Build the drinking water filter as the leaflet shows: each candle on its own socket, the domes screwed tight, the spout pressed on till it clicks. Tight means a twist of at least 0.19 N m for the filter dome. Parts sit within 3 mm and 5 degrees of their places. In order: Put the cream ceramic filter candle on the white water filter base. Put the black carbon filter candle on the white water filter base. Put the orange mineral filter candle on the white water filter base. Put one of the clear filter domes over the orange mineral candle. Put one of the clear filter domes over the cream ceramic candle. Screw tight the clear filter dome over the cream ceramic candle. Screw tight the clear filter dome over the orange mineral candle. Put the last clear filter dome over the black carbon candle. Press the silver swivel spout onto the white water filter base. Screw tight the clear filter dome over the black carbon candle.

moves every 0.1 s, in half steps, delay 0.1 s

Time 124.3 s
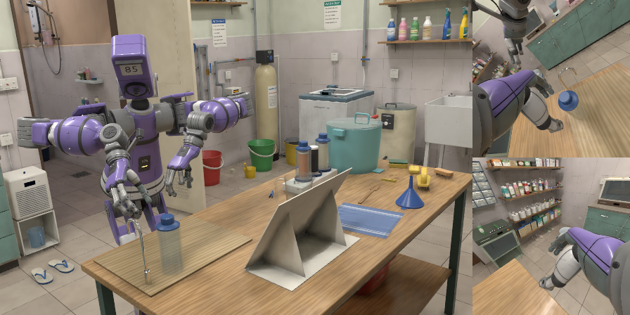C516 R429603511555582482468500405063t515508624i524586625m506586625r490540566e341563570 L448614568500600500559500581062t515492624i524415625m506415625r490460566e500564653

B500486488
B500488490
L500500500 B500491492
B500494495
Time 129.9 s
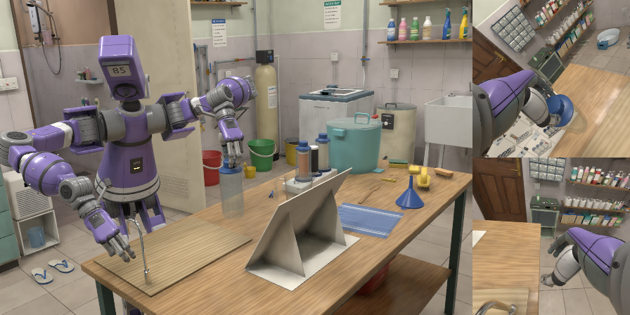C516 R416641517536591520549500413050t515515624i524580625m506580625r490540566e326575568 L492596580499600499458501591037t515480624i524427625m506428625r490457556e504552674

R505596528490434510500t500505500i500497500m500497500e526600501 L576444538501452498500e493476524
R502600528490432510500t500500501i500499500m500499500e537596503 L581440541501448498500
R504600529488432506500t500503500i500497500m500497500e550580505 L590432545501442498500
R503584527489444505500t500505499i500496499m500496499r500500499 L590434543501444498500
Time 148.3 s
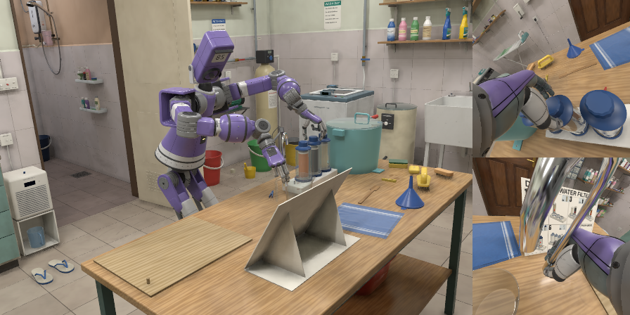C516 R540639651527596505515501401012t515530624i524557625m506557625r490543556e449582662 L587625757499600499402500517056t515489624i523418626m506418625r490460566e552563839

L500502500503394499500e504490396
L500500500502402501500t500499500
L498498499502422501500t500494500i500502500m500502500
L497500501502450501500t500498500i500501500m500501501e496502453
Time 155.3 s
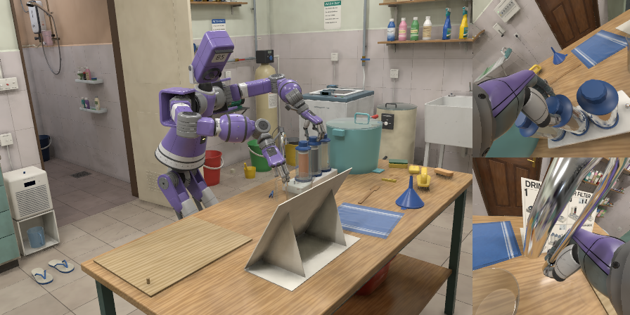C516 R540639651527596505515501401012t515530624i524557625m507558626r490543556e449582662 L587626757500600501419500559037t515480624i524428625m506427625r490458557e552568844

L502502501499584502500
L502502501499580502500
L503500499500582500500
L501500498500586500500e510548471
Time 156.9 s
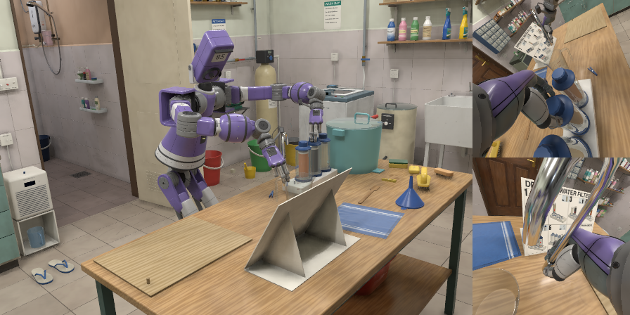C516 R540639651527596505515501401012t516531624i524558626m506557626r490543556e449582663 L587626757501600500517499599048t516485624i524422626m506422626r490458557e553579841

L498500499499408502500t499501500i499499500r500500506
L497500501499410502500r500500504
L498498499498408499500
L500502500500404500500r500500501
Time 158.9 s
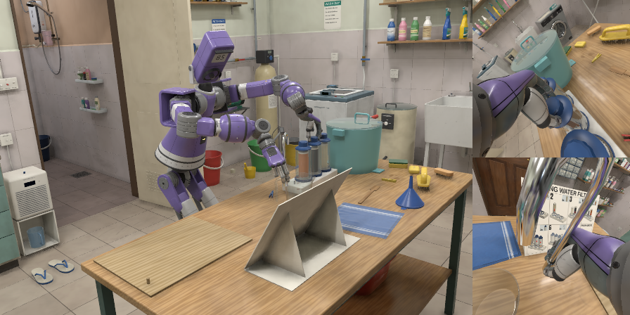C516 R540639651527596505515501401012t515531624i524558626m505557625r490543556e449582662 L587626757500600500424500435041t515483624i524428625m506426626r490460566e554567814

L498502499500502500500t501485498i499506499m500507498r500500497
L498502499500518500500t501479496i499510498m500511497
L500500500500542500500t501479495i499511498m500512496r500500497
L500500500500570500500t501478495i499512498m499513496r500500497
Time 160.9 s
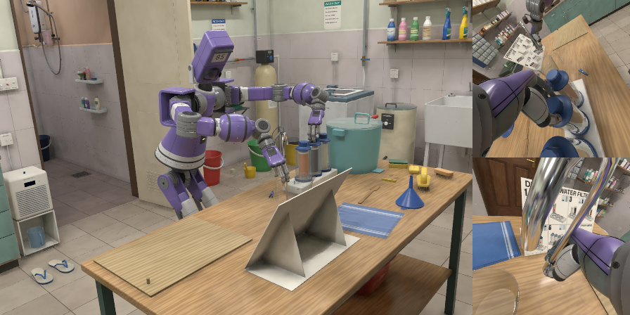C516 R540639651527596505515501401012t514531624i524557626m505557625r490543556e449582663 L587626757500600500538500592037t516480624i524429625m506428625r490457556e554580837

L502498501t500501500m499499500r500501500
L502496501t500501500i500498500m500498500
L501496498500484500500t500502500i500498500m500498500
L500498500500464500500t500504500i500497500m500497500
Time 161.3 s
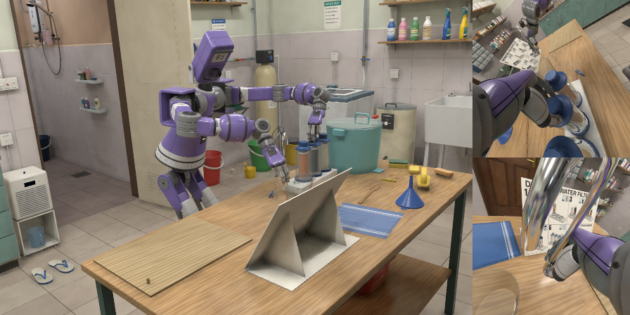C516 R540639651527596505515501401012t514531624i524557626m505557625r490543556e449582663 L587626757500600500540500592041t517482624i524426625m505426626r490458556e554580835

L499500502502438501500t499508500i500492500m500492500r500501504
L499500502502418501500t499506500m501493500r500502506
L498500499500408500500i499495500r500502507
L498500499498410499500r500501506e487470540
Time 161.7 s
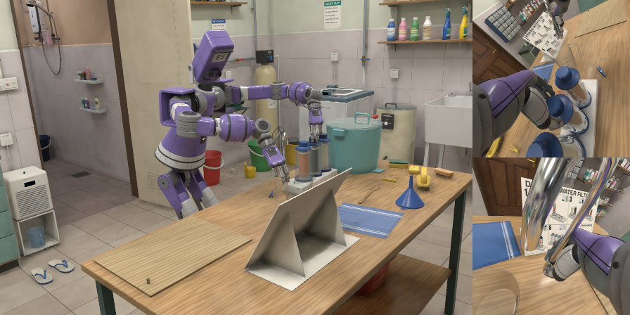C516 R540639651527596505515501401012t514531624i524557626m505557625r490543556e449582663 L587626758500600501492499600055t516489624i524419625m506418626r490459560e552578844

L498500499498412499500r500500504
L498498499497408501500
L501498498499404502500r500500501
L501500498500400500500
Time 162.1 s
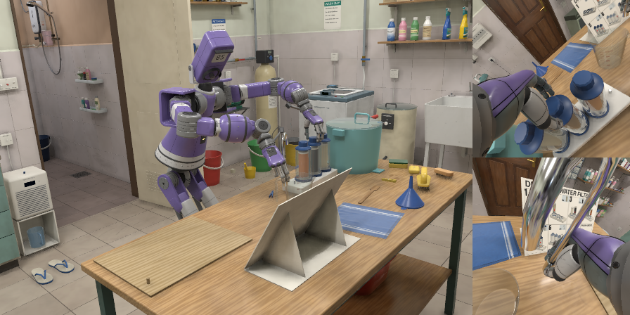C516 R540639651527596505515501401012t514531624i524557626m505557625r490543556e449582662 L587626758500600500432500573057t515489624i523418625m506418626r490460565e551573849

L501500498501398498500
L501500498501396498500
L500500500500392500500e515496408
L500502500502390501500
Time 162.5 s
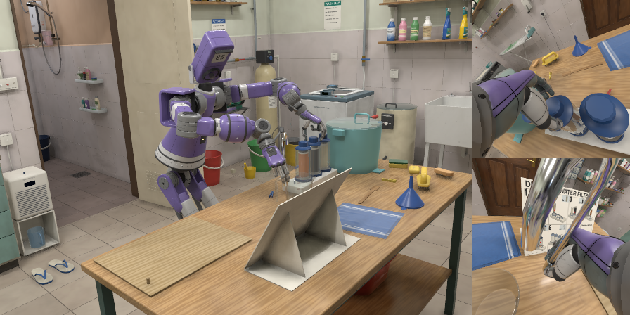C516 R540639651527596505515501401012t514531624i524557626m505557625r490543556e449582662 L587626757500600499402500518057t515489624i523418625m506418626r490460566e554572838

L500502500502394501500t500497500i500502500m500503500e504500399
L497502501503414502500t500496500i500501500m500502499e499492417
L497500501503434499500t500490500i500505500m500505499r500499498e495478433
L499502502503464499500t499497500m500504500r500500501e495478462
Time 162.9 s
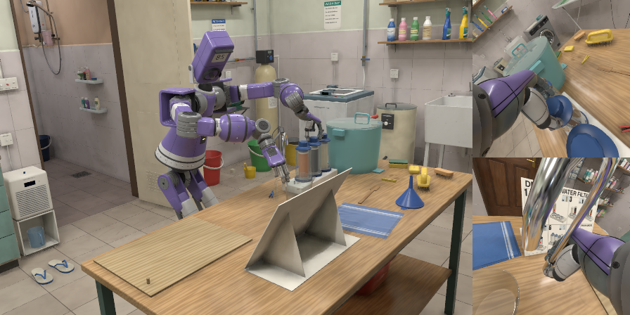C516 R540639651527596505515501401012t514531624i524557626m505557625r490543556e449582662 L587626757500600499418499443052t516486624i523419626m506420625r490460566e555571819

Lt499496500i500505500m500504500r500500501
L500504500t500497500i500505500m500504500e497486493
Lt500496500i500505500m500505500e498488496
Lt500501500i500505500
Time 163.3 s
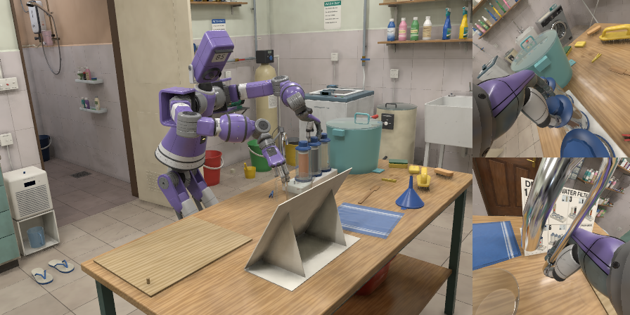C516 R540639651527596505515501401012t514531624i524557626m505557625r490543556e449582663 L587627757500600500424500435041t515482625i523425626m506425625r490460566e554568814

Lt500499500i500501500m501500500
Lt501490498i500504499m500503499r500500499
Lt502481496i499508498m500507498r500500497
Lt502473493i499512497m499512496
L500500500500520500500t503470491i498515496m499514495r500500497
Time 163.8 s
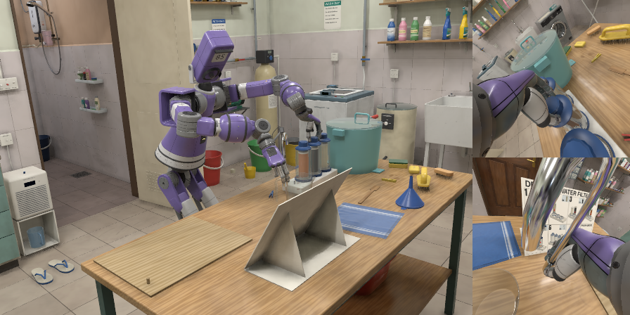C516 R540639651527596505515501401012t514531624i524557626m505557625r490543556e449582663 L587627757500600500424500435038t515480624i524427625m506427625r490460564e554567814

L502500501500544500500t503469491i498516496m499515495r500500497
L501500503500574500500t502472492i499515497m500514496e502486564
L501500503500596500500t501477494i499512497m500511497r500500497
L500500500499608502500t501473492i499513497m500512496
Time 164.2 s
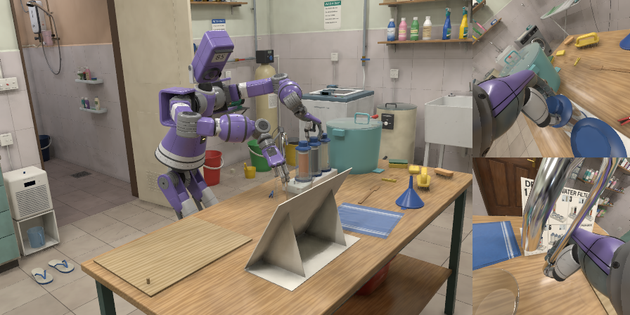C516 R540639651527596506515501401012t514531624i524557626m505557625r490543556e449582662 L587627757500600500405500469036t516479624i524428625m506428625r490460561e554566821

L500502500499612502500t501470491i498515497m500513496r500499497e489508600
L501502503500612500500t502468490i498516496m500514495r500499497
L501502503500610500500e483508578
L502502501499600502500r500499498e485500553
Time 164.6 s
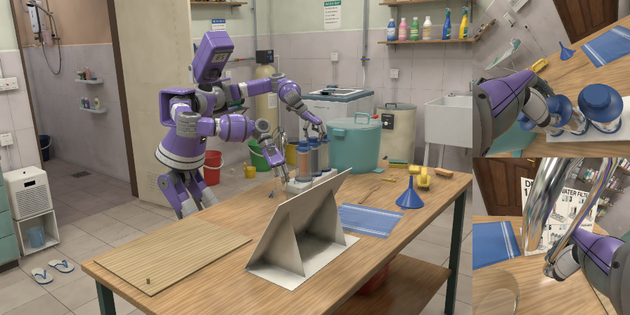C516 R540639651527596506515501401012t514531624i524557626m505557625r490543556e449582662 L587627757500600501412499548036t516479624i523428625m506428625r490459557e553567841

L502502501497588501500t501469490
L502500501497580501500
L502500501499578502500
L503500499500580500500
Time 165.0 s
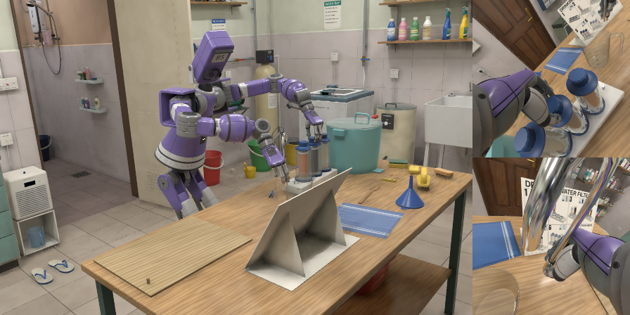C516 R540639651527596505515501401012t514531624i524557626m505557625r490543556e449582662 L587627757500600500458500591036t517479624i523428625m506428625r490458556e551568848

L501500498498578499500e510548478
L500500500499568502500
Rt502516495i498490496m501493497 L498500499499552502500t494469490m501512496r500499500
L498500499500530500500
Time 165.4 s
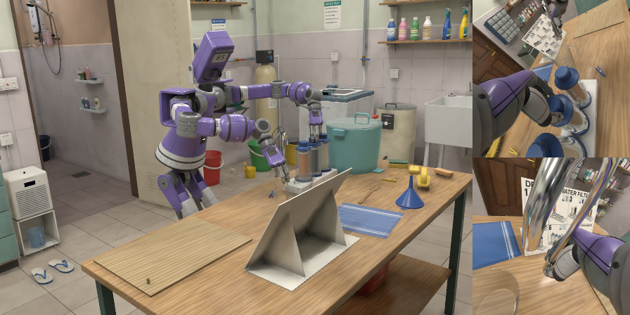C516 R540639651527596505515501401012t514531624i524557626m505557625r490543556e449582662 L587627757500600500508500600035t522479624i523427625m505429624r490458556e553576844

Lt491470490
hold
Lt489470490i500517496
L497500501500508500500t488470490
L497500501500520500500
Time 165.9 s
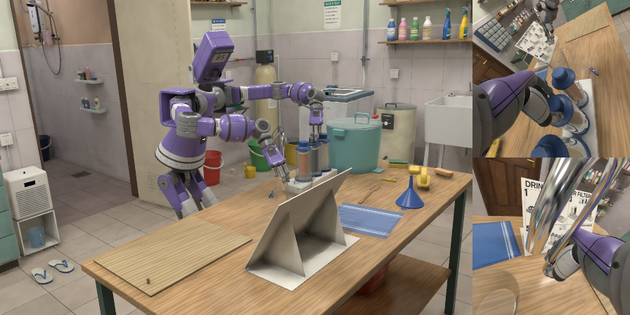C516 R540639651527596505515501401012t515531624i524557625m507557626r490543556e449582662 L587627757500600500515500599035t522478624i523428625m505430624r490457556e553577842

L497500501500526500500t486470490
L498500499500518500500
hold
L497500501500506500500t484470489
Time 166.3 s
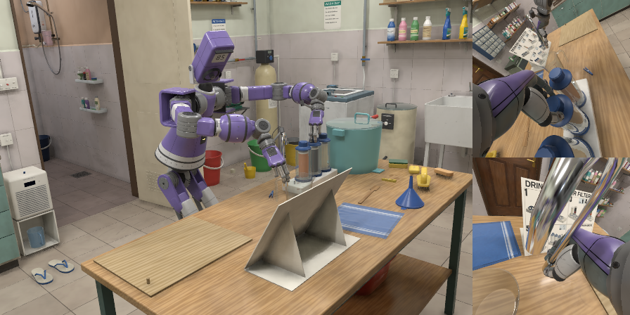C516 R540639651527596505515501401012t515531624i524557625m507557626r490543556e449582662 L587627757500600500526500597034t523478624i524428625m505430624r490457556e554578840

hold
hold
L497498501500498500500t495482496i499510498m501507498
L498498499500494500500t498497500i500502500m500501500
L498496499500492500500t500501500i500499500m500499500
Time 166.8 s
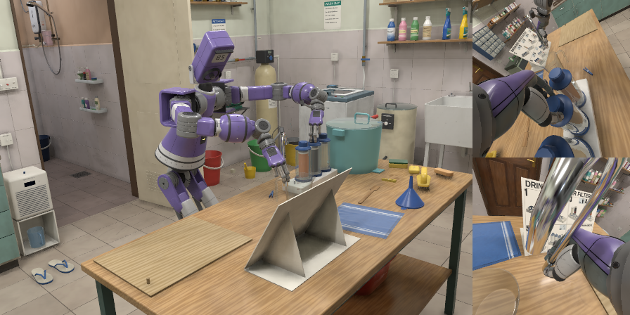C516 R540639651527596505515501401012t515531624i524557625m507557626r490543556e449582662 L587627757500600500524500597035t522478624i524428625m504430625r490457556e554578840

R500496500 L497494501500490500500t500499500m500500499
R500484500 L499490502t500499500i500499500m500499500
R501468503500498500500 L500482500500498500500t500499500i500499500
R503454517500492500500 L500468500500498500500t500505499i500495500m500495500r500500501
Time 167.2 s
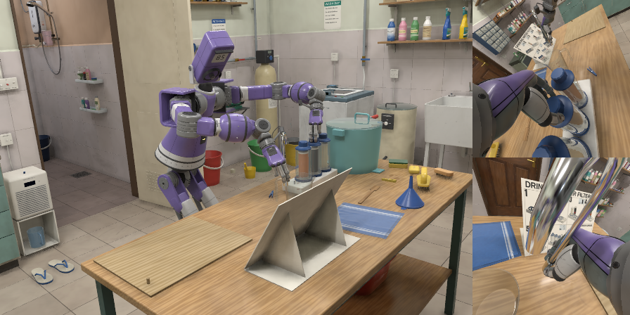C516 R540638651527596506515501401012t515531624i524557625m507557626r490543556e449582662 L587626757500600500518500598039t522481625i524426626m504427625r490457556e553578842

R508450535500482500500 L500456500501494503500t497504499i500497500m501496500r500501503
R518460559500468500500 L503450502501480506500t495508500i500492500m501491500r500501505e498470503
R526476581500456500500 L508450503500466510500t495502500i500497500m502497500r500501505e495468511
R534492599500448500500 L517460504497448515500t496506500i499493499m501493500r500501505e494476520
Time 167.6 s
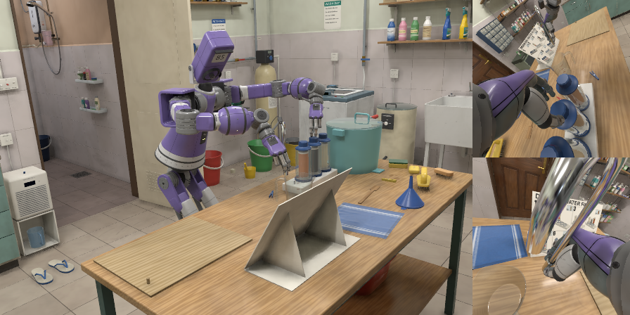C516 R542628658526596509528501404012t515531624i524557625m507557626r490543556e448578662 L587617757498600500511500599049t520485624i524422626m505422625r490458559e553574842

R538504604499444502500e525500505 L525478510496434519500t498502500i499499500m501498500r500501505e493482524
R543504610500440500500t503516495m499493497e535498509 L535484512495426521500t498504500i500496500m500496500r500501504
R541504609500440500500e538500512 L540494516494424520500i500499500
R536508613502440501500e541504514 L544500518489422519500i500498500m500498500
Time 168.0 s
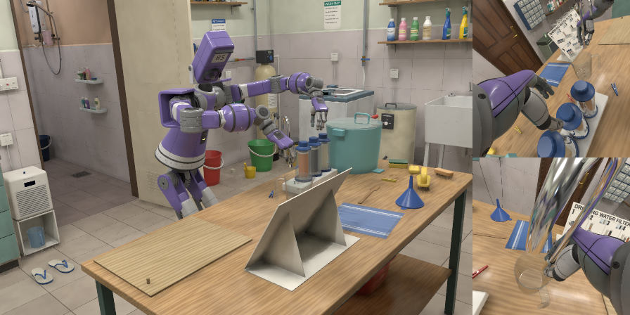C516 R550628680521596518563501422012t515531624i524557625m507557626r490543556e453578663 L591611759486599495467501595058t516490624i523417625m506417625r490459565e551569846

R529508613502442501500e540504516 L542500520486422517500t500501500m500498500
R521516607500446500500e536508515 L541500518484422513500
R516532596501452498500e537516516 L541500518482422512500t500501500i500499500
R511560568503466499500e531530514 L536502518480424511500
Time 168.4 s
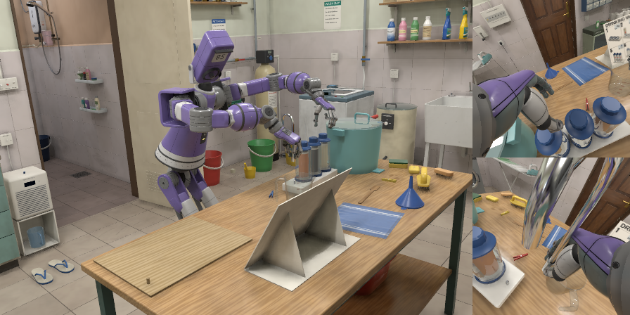C516 R556630704511596524590501456012t515531624i524557625m506557626r490543556e462579667 L600611762482595476421501561062t515491624i524415625m506414625r490459566e549566852

R507582543502478501500e523542513 L538500519480422508500
R504592519500490500500e512548511 L537500516478422504500
R500596507e505550511 L536502515477422501500
R499578502e502540508 L531502514478426500500e506510487
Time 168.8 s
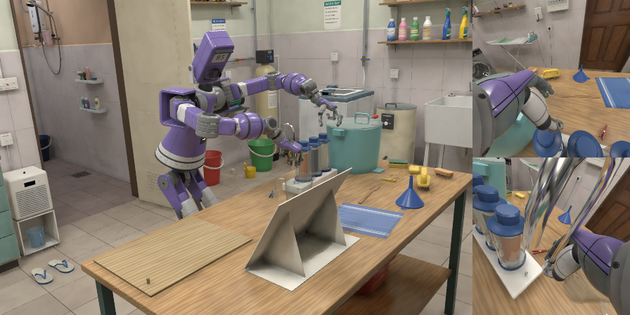C516 R558645715506596526596502473012t515531624i524557625m506557626r490543556e467586670 L609611765496589455401501510063t515492624i524414625m506414625r490459566e548565855

R499548497 L526500511482436497500
R498524499 L520504509488454496500
L514502505492468497500
R500500500 L506500502496484499500
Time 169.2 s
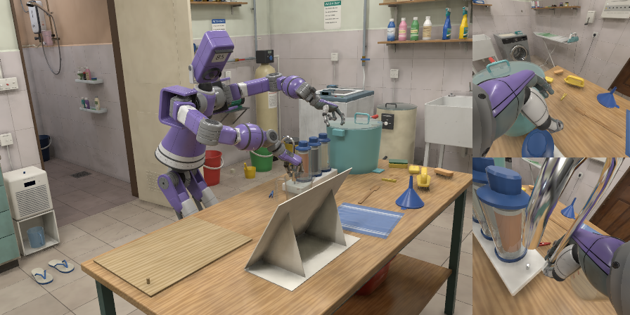C516 R557657715506596526596502473012t515531624i524557625m506557626r490543556e468593671 L616611767520583447406500465063t515492624i524414625m506414625r490459566e549567852

L503500499
hold
hold
R503498507
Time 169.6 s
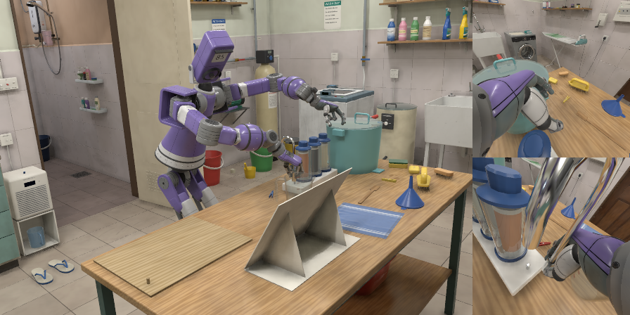C516 R557658715506596526596501473012t515531624i524557625m506557626r490543556e468593671 L617611768524582447409500459063t515492624i524414625m506414625r490459566e550567851

R504498515498498499500
R505500528497498498500
R507502536494498498500
R507502539494496498500
